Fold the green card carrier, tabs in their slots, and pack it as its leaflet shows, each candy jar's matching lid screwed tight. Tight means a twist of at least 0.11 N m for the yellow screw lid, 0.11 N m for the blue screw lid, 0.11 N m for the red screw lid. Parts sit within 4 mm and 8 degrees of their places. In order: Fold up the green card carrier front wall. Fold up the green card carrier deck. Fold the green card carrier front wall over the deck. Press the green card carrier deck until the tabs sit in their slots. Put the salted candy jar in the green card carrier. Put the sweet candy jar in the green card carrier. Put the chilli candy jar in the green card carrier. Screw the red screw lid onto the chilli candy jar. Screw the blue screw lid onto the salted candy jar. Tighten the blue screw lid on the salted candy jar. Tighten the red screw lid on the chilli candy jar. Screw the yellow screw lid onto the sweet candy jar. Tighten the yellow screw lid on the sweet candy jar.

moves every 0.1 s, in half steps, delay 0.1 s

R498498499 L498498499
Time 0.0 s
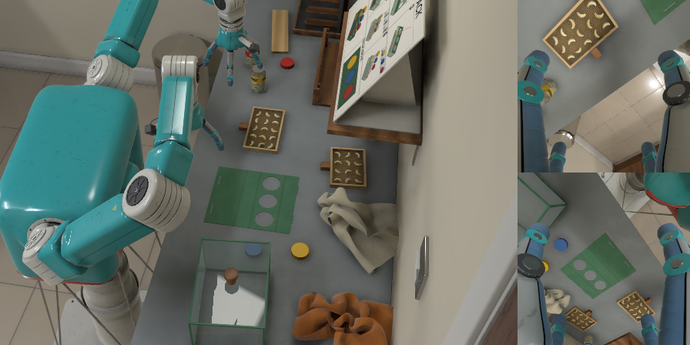C550 R460774500500600499506501600126t500427623i572500623m500572623r428500623e454734430 L482793591500600500494500400126t500573623i573500623m500427623r427500623e427752636

R497494501e508506501 L498492499
R497482501e519510506 L498482499e507500505
R497468501e525504508 L498466499e510494506
R498454499e522494509 L497456501e510484506
R496444498e517486511 L497444501e511476505
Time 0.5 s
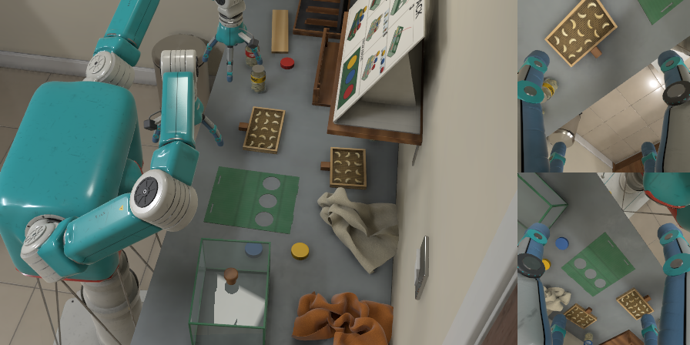C550 R459768500500600499506501600126t500427623i572500623m500572623r428500623e458735431 L482787591501600500494500400126t500573623i573500623m500427623r427500623e429750637

R498446499e513480510 L497446501e510474502
R497456501e510478508 L500454500e507472503
R497460501e508476508 L500460500e506472502
R498460499e506476507 L498460499e506472502
R500460500e507476505 L498460499e506474502
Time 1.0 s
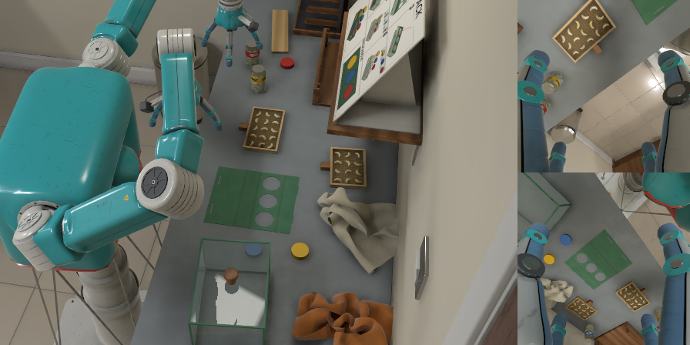C550 R459756500500600499506501600126t500427623i572500623m500572623r428500623e461729433 L482774591501600500494500400126t500573623i573500623m500427623r427500623e431743638

R499458502e506476507 L498458499e506474502
R498462499e507476505 L498462499e506474502
R498462499e508478506 L498462499e507476503
R498464499e510478506 L500464500e507478503
R499472502e510484506 L499472502e507484505
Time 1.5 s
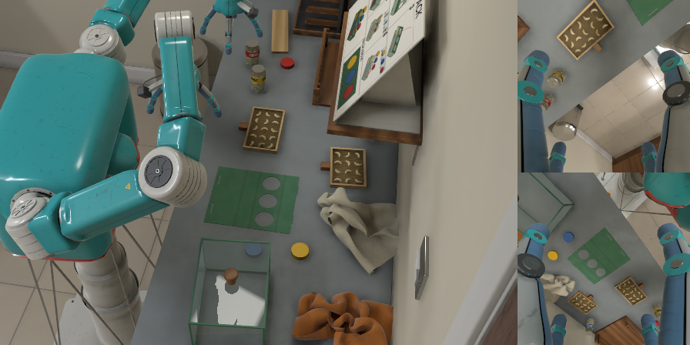C550 R459745500500600499506501600126t500427623i572500623m500572623r428500623e463722435 L482764591501600500495500400126t500573623i573500623m500427623r427500623e433736638

R497486501e508498506 Le507498503
Re505506504
hold
hold
hold
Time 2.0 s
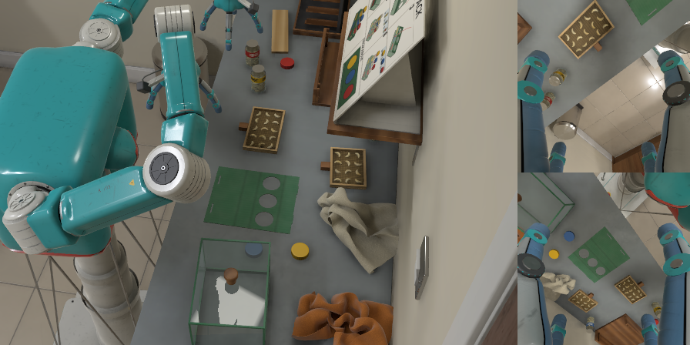C550 R459745500500600499506501600126t500427623i572500623m500572623r428500623e464722435 L482763591500600500495500400126t500573623i573500623m500427623r427500623e434735638

R503520488500482500500e502504479 L507508479500478500500
R508550475500462500500e505510457 L515524454500452500500
R515578463500442500500e504512439 L523534436500432500500
R517592455500430500500e502516429 L526538428500422500500
R516602452500422500500e510544435 L525542426500418500500
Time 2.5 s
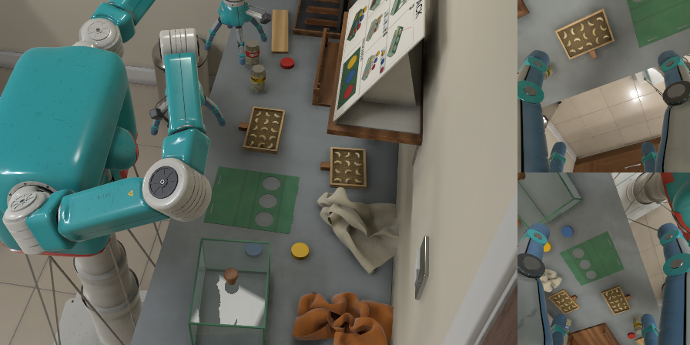C550 R463763492500600499461501592126t500427623i572500623m500572623r428500623e465725424 L487772577500600500546500411126t500573623i573500623m500427623r427500623e444737634

R516606452502420501500e518574442 L524544423500416500500
R516608450502418501500e517588444 L526542422500416500500
R518604451500420500500 L527542425500416500500
R515600454500424500500 L525542426500416500500
R513592458500430500500 L525542426500416500500
